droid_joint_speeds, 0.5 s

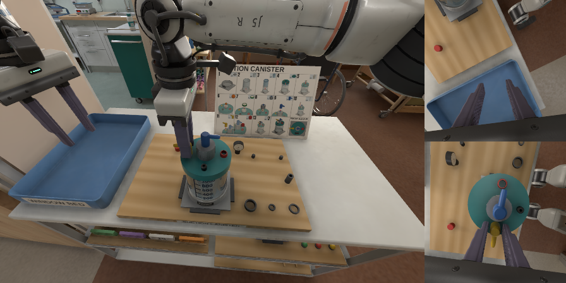R joints 110 -1 -93 78 -70 91 -10, 418 77 218, 0 1 -100, -100 2 0, 29. L joints 116 64 -95 102 105 -105 -71, 425 341 247, 0 0 -100, -94 35 0, 45. Torso joints 334. Base. Head 3 45. Camera 151 4 506, 71 3 -71, 5 -100 0

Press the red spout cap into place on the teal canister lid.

[0.16, 0.14, 0.17, -0.01, 0.11, 0.25, -0.40, 0.77, -0.28, -0.39, -0.07, -0.20, -0.14, 0.33, 0.34, 0.65, 0.001, 0.000, 0.000, 0.000, 0.00, 0.00]
